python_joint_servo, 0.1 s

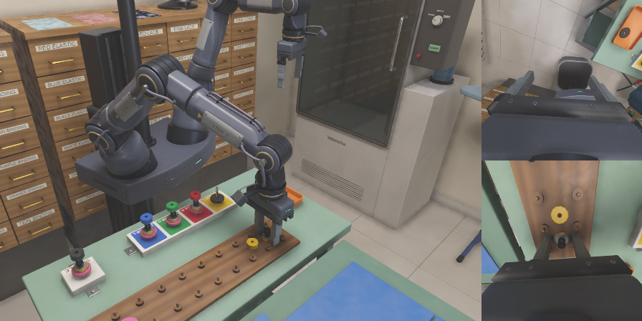R joints -8 53 -15 59 -9 69 -72, 619 -223 22, 0 0 -100, -96 26 0, 42. L joints -24 14 -11 78 -17 93 13, 443 214 260, 0 0 -100, 0 -100 0, 110. Torso joints 459. Base. Camera 928 -832 624, -46 73 -50, 84 54 1
right.servo_j([-0.147, 0.917, -0.261, 1.031, -0.152, 1.208, -1.263])
right.gripper.move(0.042)
left.servo_j([-0.415, 0.249, -0.193, 1.359, -0.295, 1.617, 0.224])
left.gripper.move(0.110)
torso.move(0.459)
base.move(0.000, 0.000, 0.000)

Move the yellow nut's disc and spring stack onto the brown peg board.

right.servo_j([-0.151, 0.907, -0.261, 1.022, -0.153, 1.228, -1.262])
